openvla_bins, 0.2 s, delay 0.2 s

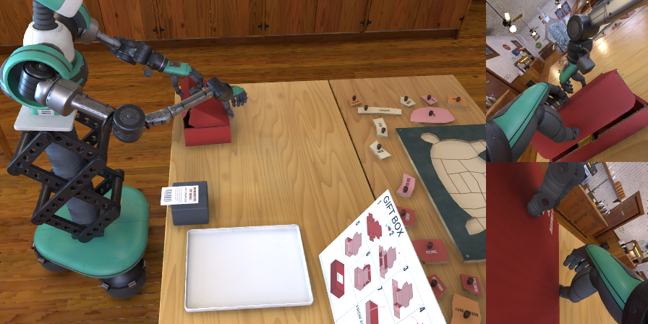R -36 -204 1759, 22 64 74, 22 -77 60, 42, tips 15 18 124, 21 75 125, 4 75 125, -13 76 121, -27 78 110. L -196 -264 1715, 30 70 64, -95 26 16, 56, tips 14 -9 124, 21 -81 125, 4 -81 125, -13 -80 122, -27 -83 109. Base. Camera 1892, -1 -75 -66

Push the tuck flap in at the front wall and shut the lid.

128 128 128 128 128 128 111 128 128 128 128 128 128 128 128 128 128 128 128 128 128 128 125 136 134 130 141 113 99 128 128 128 128 128 128 128 128 128 128 128 128 128 128 128 128 128 128
